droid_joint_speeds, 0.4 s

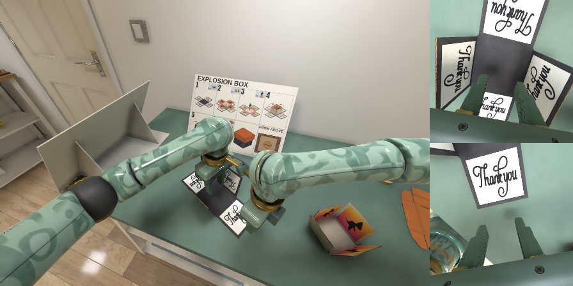R joints 93 35 -100 126 107 -99 79, 370 -112 871, 1 0 -100, 69 -73 0, 40. L joints 69 5 -65 84 107 -135 -19, 488 -4 869, -1 0 -100, -69 72 1, 40. Torso joints 283. Base. Camera 173 -1 1326, 75 -1 -66, -1 -100 0

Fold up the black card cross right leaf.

[-0.13, -0.03, -0.04, -0.15, -0.10, 0.03, -0.13, 0.64, -0.11, 0.02, 0.11, -0.17, -0.24, 0.11, -0.33, 0.63, 0.000, 0.000, 0.000, 0.000]
